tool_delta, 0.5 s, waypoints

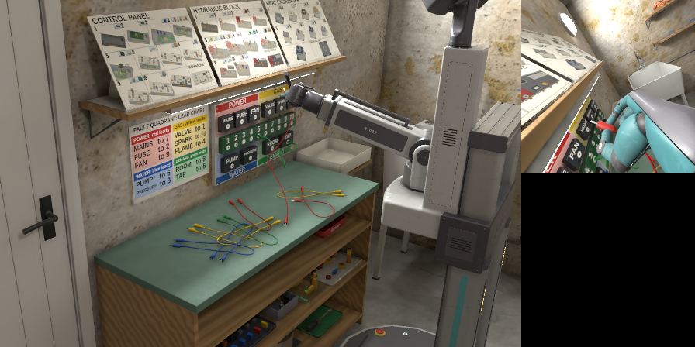R 114 555 2252, -57 35 75, 80 0 60, 0, tips 17 36 105, 19 58 103, 7 32 73, -8 29 66, -17 31 59. Base. Camera 1027, 1 37 93, 100 -2 0

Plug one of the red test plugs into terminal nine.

R443584578514475501500t500505497i501493496m500500497r500500496l501500500 B500500500
